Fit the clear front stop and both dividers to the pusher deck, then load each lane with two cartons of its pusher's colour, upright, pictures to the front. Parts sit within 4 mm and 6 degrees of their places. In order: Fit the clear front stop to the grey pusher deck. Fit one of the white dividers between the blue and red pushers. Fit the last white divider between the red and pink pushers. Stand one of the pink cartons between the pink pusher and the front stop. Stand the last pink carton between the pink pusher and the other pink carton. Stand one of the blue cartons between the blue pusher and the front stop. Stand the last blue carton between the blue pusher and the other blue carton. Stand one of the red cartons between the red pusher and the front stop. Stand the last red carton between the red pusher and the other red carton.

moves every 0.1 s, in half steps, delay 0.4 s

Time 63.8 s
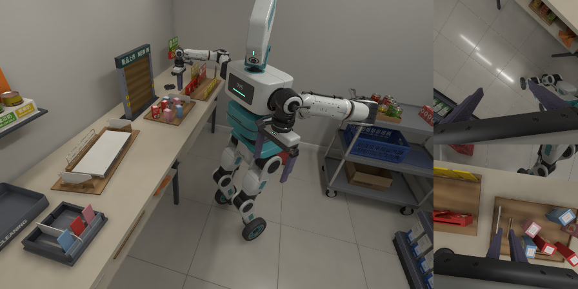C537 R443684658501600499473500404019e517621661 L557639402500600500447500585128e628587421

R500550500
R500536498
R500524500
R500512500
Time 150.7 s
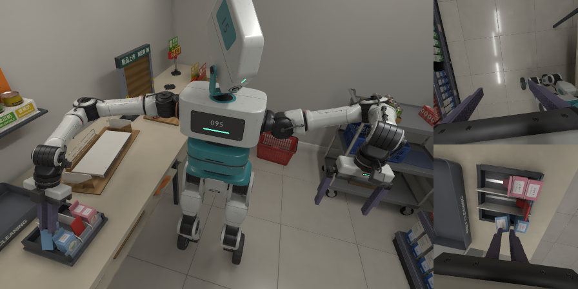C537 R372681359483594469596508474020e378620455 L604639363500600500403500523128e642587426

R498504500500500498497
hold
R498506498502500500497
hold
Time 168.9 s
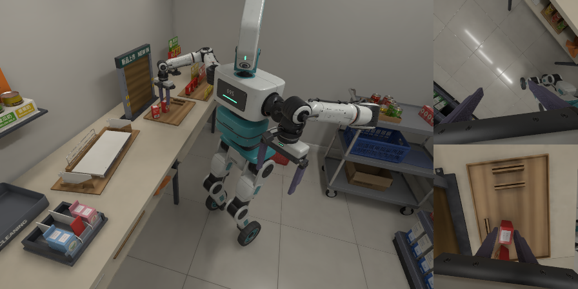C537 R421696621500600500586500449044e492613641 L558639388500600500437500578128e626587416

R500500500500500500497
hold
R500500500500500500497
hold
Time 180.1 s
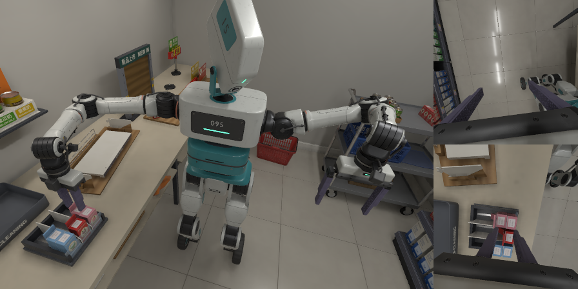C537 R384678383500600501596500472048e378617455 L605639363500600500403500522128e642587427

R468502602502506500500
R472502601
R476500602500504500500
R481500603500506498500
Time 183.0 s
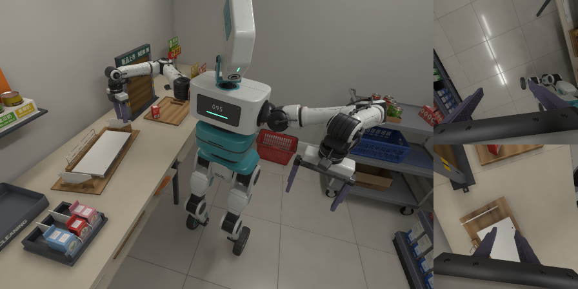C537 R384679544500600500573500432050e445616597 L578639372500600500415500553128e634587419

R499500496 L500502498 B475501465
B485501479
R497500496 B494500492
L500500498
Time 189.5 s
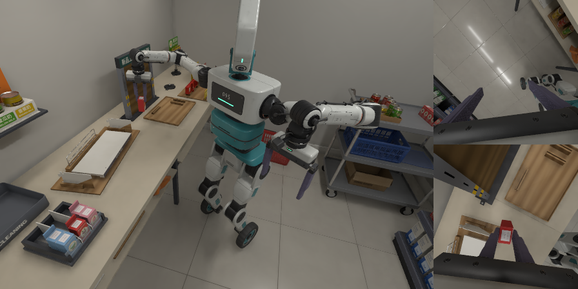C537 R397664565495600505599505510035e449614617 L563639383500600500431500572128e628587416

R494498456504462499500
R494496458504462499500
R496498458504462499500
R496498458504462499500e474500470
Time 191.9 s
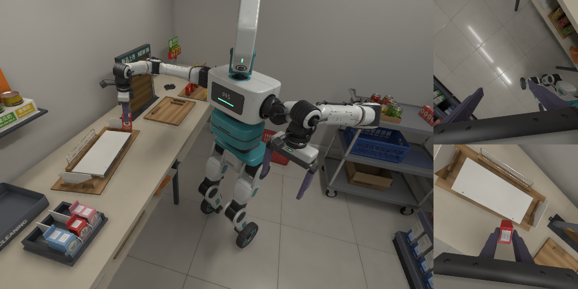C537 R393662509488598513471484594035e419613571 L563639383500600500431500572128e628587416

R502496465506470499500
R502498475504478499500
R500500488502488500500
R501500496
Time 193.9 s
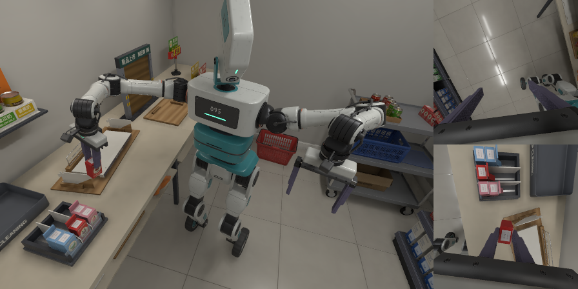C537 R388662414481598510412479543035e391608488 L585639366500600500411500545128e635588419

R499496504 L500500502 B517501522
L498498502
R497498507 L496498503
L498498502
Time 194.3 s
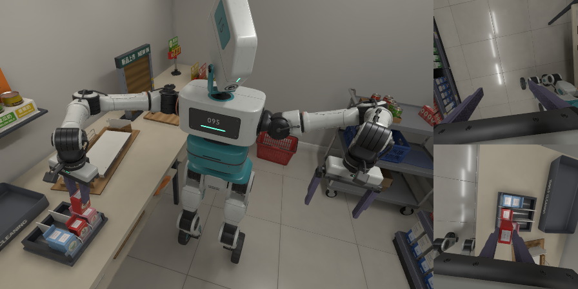C537 R396662372480598506406479526035e386608439 L598639360500600500404500528128e639588422

hold
hold
hold
hold
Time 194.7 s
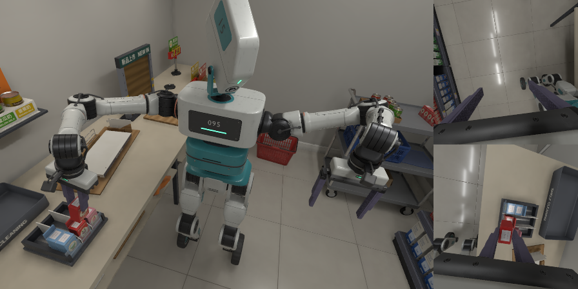C537 R397662371480598505405479525035e385608437 L599639360500600500404500527128e639588422

R499510496e500494498
R494522491
R483534495
R472542501
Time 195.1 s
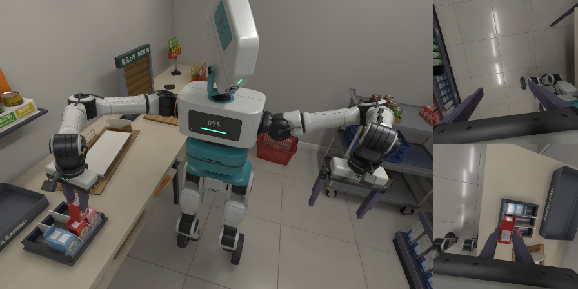C537 R397662370480598505405479525035e385608437 L599639360500600500404500527128e639588422

R460526505498500500500
R455510510
R454500513
R454502513
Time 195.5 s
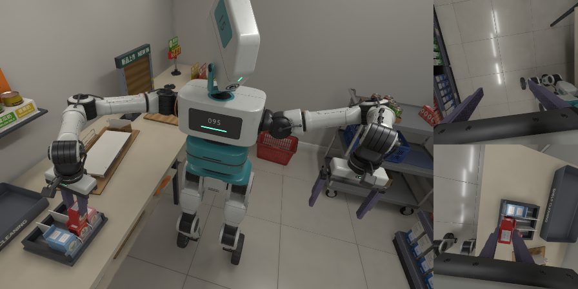C537 R393669369480598506405479525035e385609437 L599639360500600500404500527128e639587422

R454506513
R457514512
R469530508
R483544505
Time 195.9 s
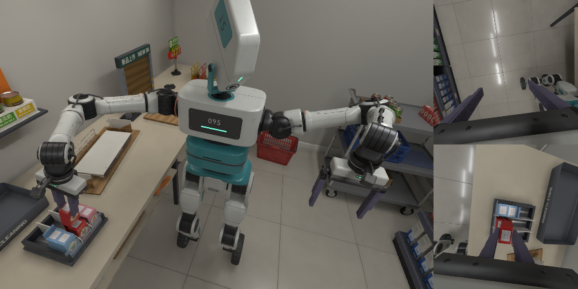C537 R385670371480598505405480525035e383610441 L599639360500600500404500527128e639587422

R489550504
R489548504
R490546502500500498500
R492542501499500494500
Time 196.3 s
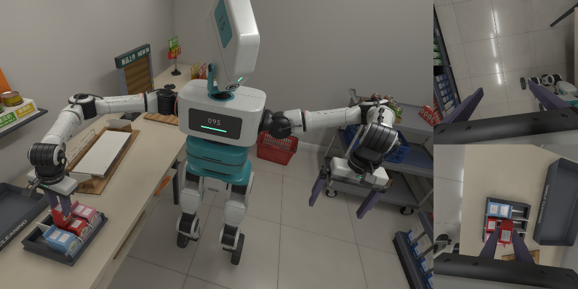C537 R377675373481598505405480525035e381612444 L599639360500600500404500527128e639587422

R496534501498500490500
R498526500495500487500
R498522500495500485500
R496522503495500485500
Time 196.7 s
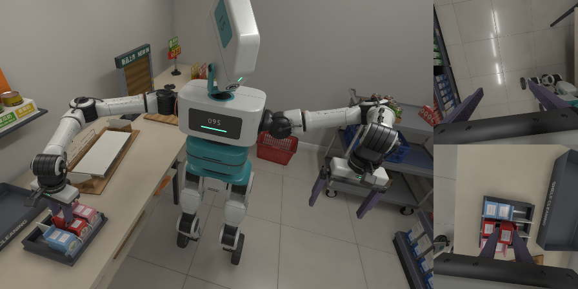C537 R375685374482598505405482525035e381615445 L599639360500600500404500527128e639587422

R498520500495500487500
R498518500496500489500
R498510500499500492500
hold
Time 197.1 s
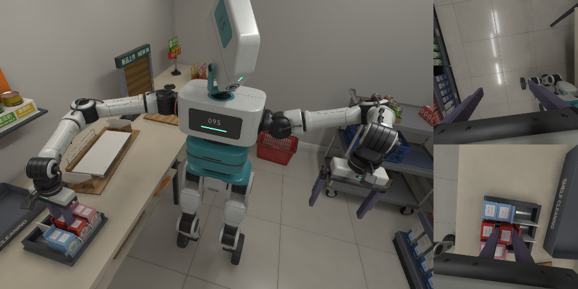C537 R375691374492600502404492526035e380618447 L599639360500600500404500527128e639587422

hold
R500502500500500500507
hold
hold
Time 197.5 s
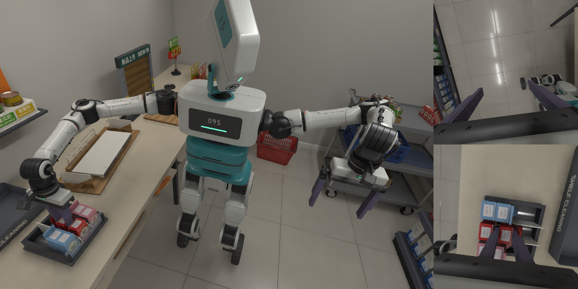C537 R374693374500600500403500526035e379619449 L599639360500600500404500527128e639587422

hold
R500500500
R500490500
R500478500
R502466500
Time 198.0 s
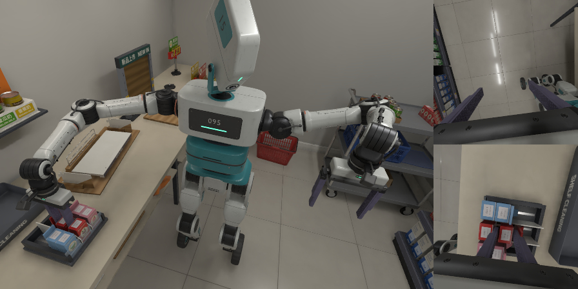C537 R375693374500600500403500526042e379620449 L599639360500600500404500527128e639587422

R506462499
R517472495
R531482490
R535480490
R531468492500498500503
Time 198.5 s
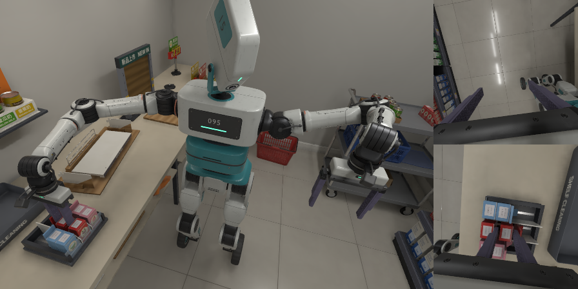C537 R375690374500600500403500526042e379618449 L599639360500600500404500527128e639587422

R522444498e501474496 Le500500500
R516426507500500500518
R524426532
R537438554500500500519
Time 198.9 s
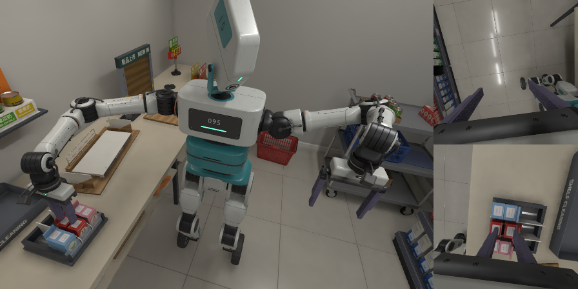C537 R380685373500600500403500526042e380617448 L599639360500600500404500527128e639587422

R545446567
R549450568502500500515
R547454567
R542458561502500498506
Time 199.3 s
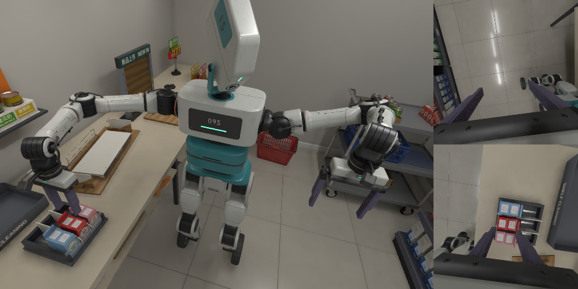C537 R385671375500600499403500526060e379612450 L599639360500600500404500527128e639587422

R533470547
R522480531
R511492514
hold
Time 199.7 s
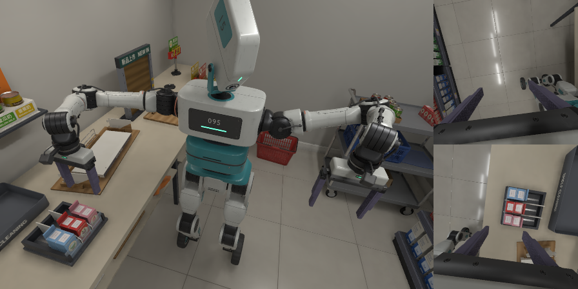C537 R396659391499600499403499526100e377610463 L599639360500600500404500527128e639587422

hold
hold
hold
hold
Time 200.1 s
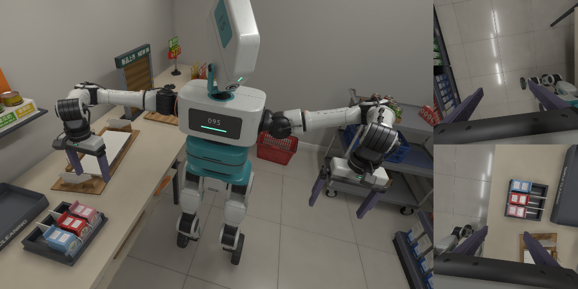C537 R400655397500600499403500526100e376609465 L599639360500600500404500527128e639587422

hold
hold
hold
hold
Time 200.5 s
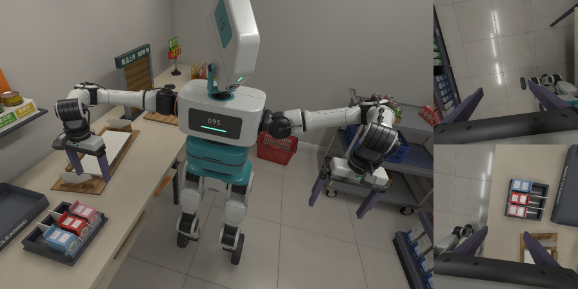C537 R400655397500600500403500526100e376609465 L599639360500600500404500527128e639587422

hold
hold
hold
hold
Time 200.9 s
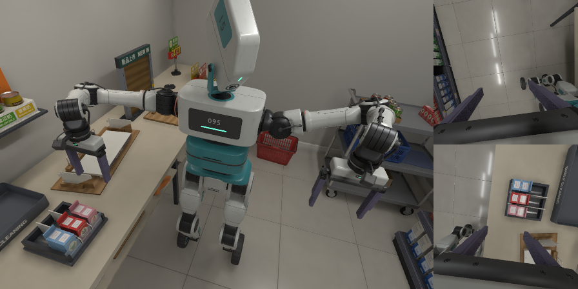C537 R400655397500600500403500526100e376609465 L599639360500600500404500527128e639587422

hold
hold
hold
hold
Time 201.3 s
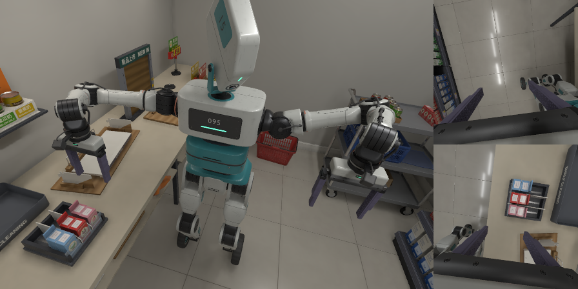C537 R400655397500600500403500526100e376609465 L599639360500600500404500527128e639587422

done
